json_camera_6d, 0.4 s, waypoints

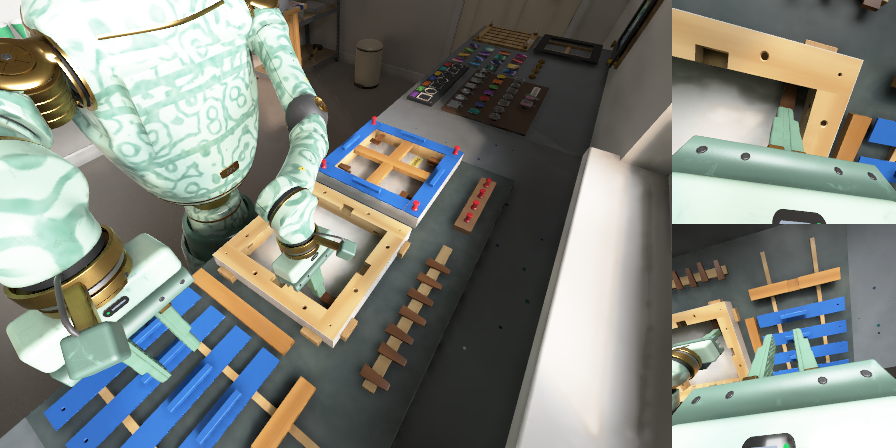R -170 134 313, 17 74 66, -57 62 -55, 26. L -35 126 583, 18 74 65, -58 62 -54, 0. Base. Camera 562, 1 -65 -76
{"right": {"position": [-0.170, 0.134, 0.313], "rotation": [0.805, 0.284, -0.520, -0.569, 0.616, -0.545], "gripper": 0.026}, "left": {"position": [-0.035, 0.126, 0.583], "rotation": [0.797, 0.277, -0.537, -0.577, 0.616, -0.537], "gripper": 0.000}, "base": [0.000, 0.000, 0.000]}

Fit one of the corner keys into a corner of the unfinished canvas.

{"right": {"position": [-0.168, 0.136, 0.313], "rotation": [0.806, 0.285, -0.519, -0.569, 0.615, -0.545], "gripper": 0.026}, "left": {"position": [-0.041, 0.103, 0.563], "rotation": [0.794, 0.260, -0.550, -0.574, 0.620, -0.536], "gripper": 0.000}, "base": [0.001, 0.000, 0.001]}
